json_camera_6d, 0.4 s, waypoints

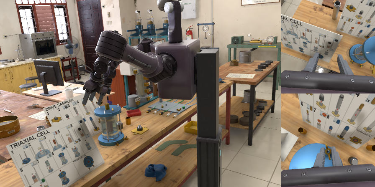R -266 57 1667, -34 89 29, 5 -29 96, 16. L -268 34 1310, -39 81 44, 38 -29 88, 50. Base. Camera 759, -8 -96 -28
{"right": {"position": [-0.266, 0.057, 1.667], "rotation": [-0.938, -0.343, -0.053, 0.052, -0.287, 0.956], "gripper": 0.016}, "left": {"position": [-0.268, 0.034, 1.310], "rotation": [-0.838, -0.512, 0.190, 0.379, -0.293, 0.878], "gripper": 0.050}, "base": [0.000, 0.000, 0.000]}

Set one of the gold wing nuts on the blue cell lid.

{"right": {"position": [-0.268, 0.060, 1.667], "rotation": [-0.940, -0.336, -0.052, 0.049, -0.287, 0.957], "gripper": 0.000}, "left": {"position": [-0.268, 0.034, 1.311], "rotation": [-0.838, -0.512, 0.191, 0.379, -0.293, 0.878], "gripper": 0.050}, "base": [0.000, 0.000, 0.000]}
